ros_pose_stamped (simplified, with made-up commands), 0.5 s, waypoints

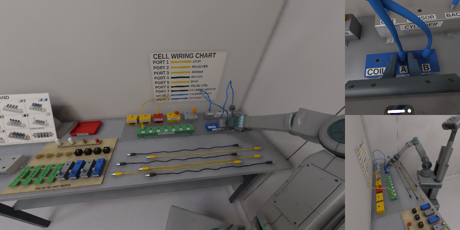R 668 1 56, 71 25 -66, 34 -94 1, 22. Base. Head 14 37. Camera 8 171 579, 77 20 -61, 25 -97 0
pose: {position: {x: 0.6685, y: 0.0011, z: 0.0565}, orientation: {x: -0.896, y: -0.156, z: -0.409, w: 0.068}}
gripper: {position: 0.0218}
base: {forward: 0.0000, left: 0.0000, turn_left: 0.000}
head: {pan: 0.251, tilt: 0.652}

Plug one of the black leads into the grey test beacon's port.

pose: {position: {x: 0.5638, y: -0.0341, z: 0.1643}, orientation: {x: -0.896, y: -0.363, z: -0.248, w: -0.066}}
head: {pan: 0.250, tilt: 0.653}
